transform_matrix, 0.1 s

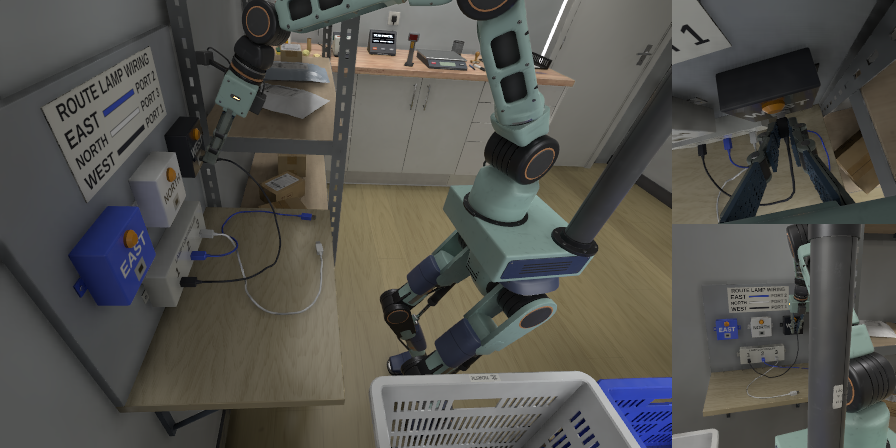R 680 -111 1080, 46 -4 -89, -9 -100 0, 15. Base. Camera 548 580 1426, -17 -76 -62, -98 16 7
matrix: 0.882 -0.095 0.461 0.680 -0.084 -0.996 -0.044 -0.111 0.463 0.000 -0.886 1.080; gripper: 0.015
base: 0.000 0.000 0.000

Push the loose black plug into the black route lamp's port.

matrix: 0.877 -0.095 0.472 0.689 -0.084 -0.996 -0.043 -0.112 0.474 -0.002 -0.881 1.080; gripper: 0.000
